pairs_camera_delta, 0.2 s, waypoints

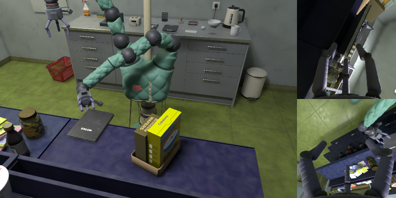R -505 -365 1263, 1 82 58, 98 9 -15, 102. L -321 64 1186, 35 54 -77, 81 -59 -4, 57. Camera 743, -1 -82 -57

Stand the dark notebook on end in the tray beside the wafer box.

R: position x=+0 y=+0 z=+0 rotation rx=+0.0 ry=-0.1 rz=+0.0 grip=+1 | L: position x=+9 y=+13 z=-19 rotation rx=-0.1 ry=+0.0 rz=-0.1
